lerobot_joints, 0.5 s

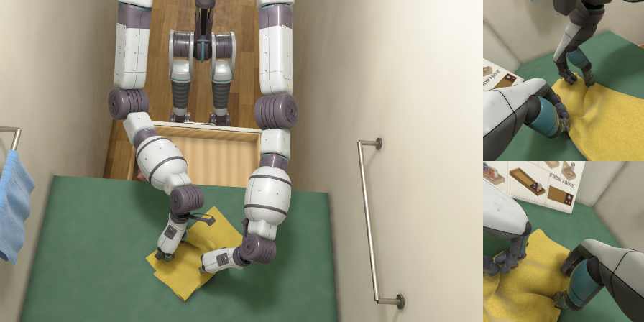R joints 41 10 -34 76 -2 -89 70, 772 -105 825, -6 10 -99, 74 -66 -12, 46, tips 21 25 153, 30 92 155, 5 90 155. L joints 66 4 -43 25 77 -70 -70, 831 22 831, -13 -4 -99, -26 96 0, 0, tips 24 -50 152, 30 -69 155, 6 -65 152. Torso joints 570. Base. Camera 1227 -76 2385, -45 13 -88, 6 99 11
{"right_j1.pos": 41.1, "right_j2.pos": 9.8, "right_j3.pos": -33.6, "right_j4.pos": 76.0, "right_j5.pos": -1.9, "right_j6.pos": -88.6, "right_j7.pos": 69.7, "right_grip.pos": 38, "right_thumb_x.pos": 21.4, "right_thumb_y.pos": 24.8, "right_thumb_z.pos": 153.2, "right_index_x.pos": 29.8, "right_index_y.pos": 91.5, "right_index_z.pos": 154.5, "right_middle_x.pos": 5.4, "right_middle_y.pos": 90.0, "right_middle_z.pos": 154.7, "left_j1.pos": 66.2, "left_j2.pos": 4.3, "left_j3.pos": -42.9, "left_j4.pos": 25.3, "left_j5.pos": 77.1, "left_j6.pos": -70.0, "left_j7.pos": -69.6, "left_grip.pos": 0, "left_thumb_x.pos": 23.5, "left_thumb_y.pos": -50.1, "left_thumb_z.pos": 152.2, "left_index_x.pos": 29.6, "left_index_y.pos": -68.7, "left_index_z.pos": 154.7, "left_middle_x.pos": 6.3, "left_middle_y.pos": -65.1, "left_middle_z.pos": 152.1, "t1.pos": 569.6, "forward.pos": 0.0, "left.pos": 0.0, "turn_left.pos": 0.0}

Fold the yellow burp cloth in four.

{"right_j1.pos": 41.1, "right_j2.pos": 10.1, "right_j3.pos": -33.1, "right_j4.pos": 79.2, "right_j5.pos": -1.7, "right_j6.pos": -91.6, "right_j7.pos": 69.0, "right_grip.pos": 39, "right_thumb_x.pos": 21.5, "right_thumb_y.pos": 24.8, "right_thumb_z.pos": 153.1, "right_index_x.pos": 29.7, "right_index_y.pos": 91.2, "right_index_z.pos": 154.8, "right_middle_x.pos": 5.1, "right_middle_y.pos": 91.8, "right_middle_z.pos": 155.2, "left_j1.pos": 66.2, "left_j2.pos": 4.2, "left_j3.pos": -42.9, "left_j4.pos": 25.2, "left_j5.pos": 77.1, "left_j6.pos": -70.0, "left_j7.pos": -69.7, "left_grip.pos": 0, "left_thumb_x.pos": 24.6, "left_thumb_y.pos": -72.0, "left_thumb_z.pos": 143.1, "left_index_x.pos": 29.2, "left_index_y.pos": -52.1, "left_index_z.pos": 148.1, "left_middle_x.pos": 6.5, "left_middle_y.pos": -61.5, "left_middle_z.pos": 150.3, "t1.pos": 569.6, "forward.pos": 0.1, "left.pos": 0.0, "turn_left.pos": 0.0}
